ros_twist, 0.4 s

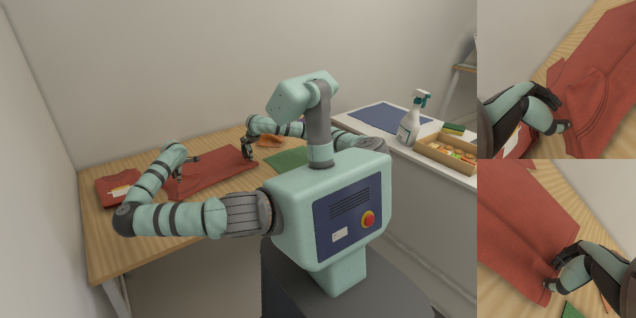R 621 -81 811, -25 0 -97, 97 0 -25, 27, tips 13 19 104, 17 60 105, 3 59 105. L 596 268 850, 0 0 -100, -100 2 0, 27, tips 13 -19 104, 18 -59 105, 4 -59 106. Base. Camera -327 466 1523, 74 -39 -55, -48 -87 -4

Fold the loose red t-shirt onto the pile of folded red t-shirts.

right_twist: {linear: {x: 0.024, y: 0.004, z: 0.054}, angular: {x: 0.00, y: -0.17, z: 0.06}}
right_gripper: {position: 0.029}
right_thumb: {thumb_x: 0.000, thumb_y: 0.003, thumb_z: 0.000}
right_index: {index_x: 0.001, index_y: -0.006, index_z: 0.001}
right_middle: {middle_x: -0.001, middle_y: -0.003, middle_z: 0.000}
left_twist: {linear: {x: 0.105, y: -0.016, z: 0.017}, angular: {x: -0.01, y: 0.00, z: 0.14}}
left_gripper: {position: 0.028}
left_thumb: {thumb_x: 0.000, thumb_y: 0.000, thumb_z: 0.000}
left_index: {index_x: 0.000, index_y: 0.000, index_z: 0.000}
left_middle: {middle_x: 0.000, middle_y: 0.000, middle_z: 0.000}
cmd_vel: {linear: {x: 0.000, y: 0.000}, angular: {z: 0.000}}
